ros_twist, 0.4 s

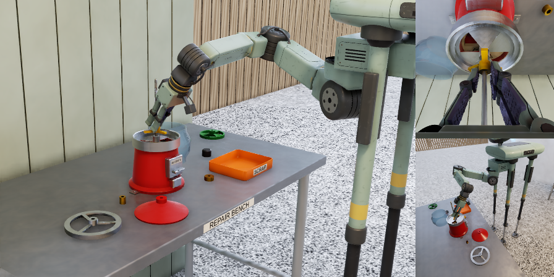R 714 229 198, 57 -1 -82, 1 100 0, 21. Base. Camera -368 1381 645, 58 -75 -30, -79 -62 2

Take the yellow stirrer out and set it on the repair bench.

twist: {linear: {x: 0.001, y: 0.000, z: 0.201}, angular: {x: 0.00, y: 0.00, z: 0.00}}
gripper: {position: 0.001}
cmd_vel: {linear: {x: 0.000, y: 0.000}, angular: {z: 0.000}}
